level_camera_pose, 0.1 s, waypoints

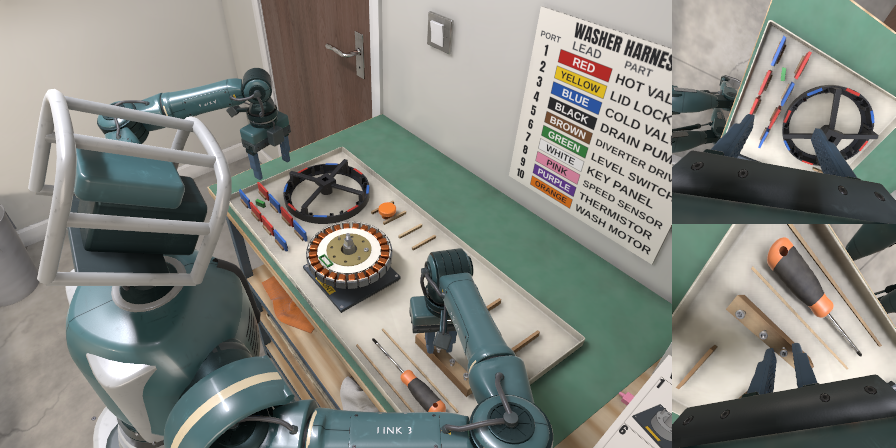R 133 828 561, -1 100 0, -100 -1 -3, 24. L -208 724 1022, 0 100 -1, 68 1 74, 80. Base. Camera 878, -5 67 74, 100 7 0
R533707390499600500400499497024 L448681506500600499568501574080 B500500500

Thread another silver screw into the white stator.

R533707390499600500400499498023
